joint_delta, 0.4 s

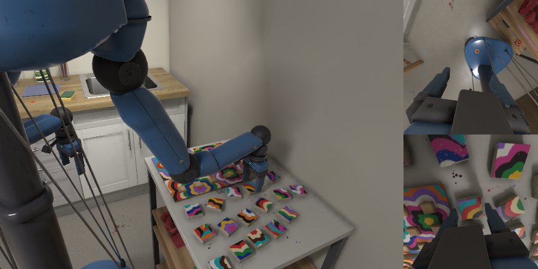R joints 22 20 81 0 -101 3, 522 -398 883, 0 0 -100, -43 -90 0, 65. L joints 7 -49 143 0 -94 -7, 147 224 906, 0 0 -100, 0 -100 0, 94. Torso joints 746. Base. Camera -293 -671 1571, 73 47 -49, 56 -83 5

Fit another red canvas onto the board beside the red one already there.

R499499473500528501460 L502500500500500498500 B500500500
